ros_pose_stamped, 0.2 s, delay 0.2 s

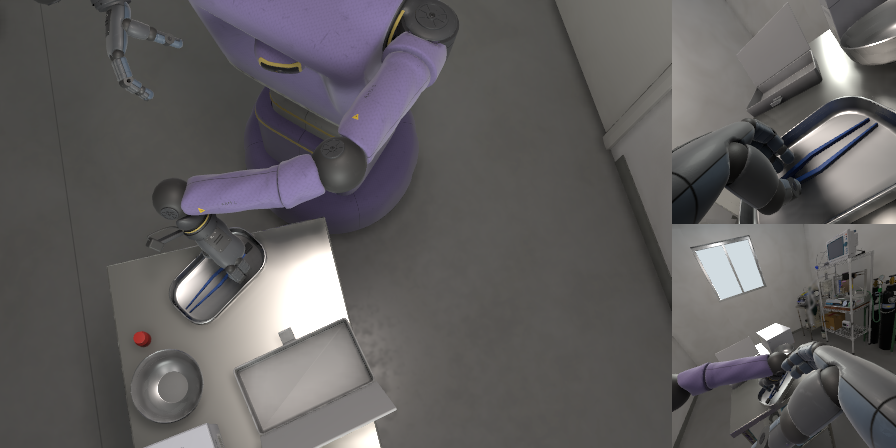R 426 -75 298, -10 82 -56, 99 6 -8, 83, tips 17 -11 104, 26 92 107, 7 92 107. L 612 139 26, 1 2 -100, -8 -100 -2, 19, tips 17 -24 105, 26 -59 106, 7 -59 106. Camera 764 458 1302, -25 -14 -96, -52 85 1
right_pose: {position: {x: 0.4258, y: -0.0750, z: 0.2977}, orientation: {x: -0.618, y: -0.632, z: -0.294, w: 0.363}}
right_gripper: {position: 0.0826}
right_thumb: {thumb_x: 0.0167, thumb_y: -0.0108, thumb_z: 0.1042}
right_index: {index_x: 0.0263, index_y: 0.0917, index_z: 0.1066}
right_middle: {middle_x: 0.0072, middle_y: 0.0917, middle_z: 0.1066}
left_pose: {position: {x: 0.6122, y: 0.1386, z: 0.0257}, orientation: {x: -0.999, y: 0.041, z: -0.006, w: 0.012}}
left_gripper: {position: 0.0187}
left_thumb: {thumb_x: 0.0171, thumb_y: -0.0243, thumb_z: 0.1049}
left_index: {index_x: 0.0263, index_y: -0.0586, index_z: 0.1059}
left_middle: {middle_x: 0.0072, middle_y: -0.0586, middle_z: 0.1059}

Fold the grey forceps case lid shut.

right_pose: {position: {x: 0.4256, y: -0.0750, z: 0.2978}, orientation: {x: -0.617, y: -0.633, z: -0.294, w: 0.363}}
left_pose: {position: {x: 0.6143, y: 0.1451, z: 0.0745}, orientation: {x: -0.994, y: 0.103, z: -0.008, w: 0.043}}
left_gripper: {position: 0.0353}
left_thumb: {thumb_x: 0.0171, thumb_y: -0.0149, thumb_z: 0.1053}
left_index: {index_x: 0.0263, index_y: -0.0653, index_z: 0.1061}
left_middle: {middle_x: 0.0072, middle_y: -0.0660, middle_z: 0.1061}
